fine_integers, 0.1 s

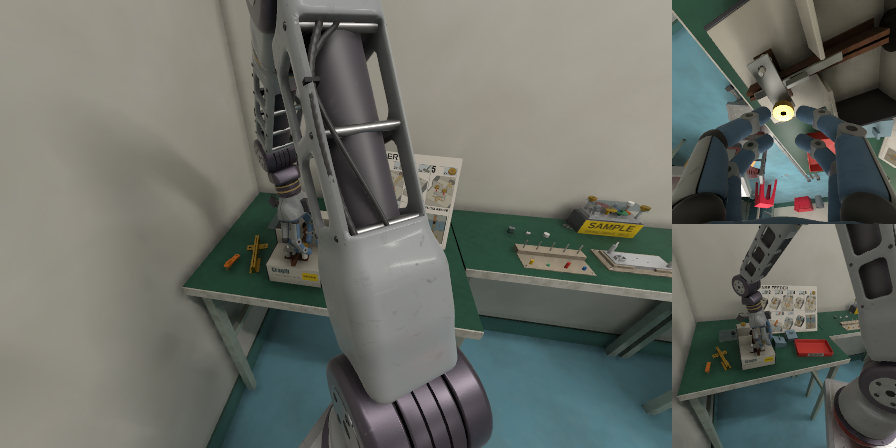R 659 -230 933, -29 -3 -96, 11 -99 0, 27, tips 19 -22 146, 18 22 147, -18 21 146, -18 -21 146. Base. Head -50 37. Camera 270 123 1388, 51 -62 -60, -77 -64 0
65878,-22962,93320,30889,1628,-4558,2737,1885,-2173,14629,1842,2164,14696,-1842,2094,14639,-1842,-2116,14650,0,0,0,-8805,6417

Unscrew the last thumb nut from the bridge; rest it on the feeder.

65928,-22386,93022,31221,-4781,-4690,2749,1885,-2180,14627,1842,2171,14691,-1842,2050,14573,-1842,-2132,14657,-5,12,0,-8796,6418
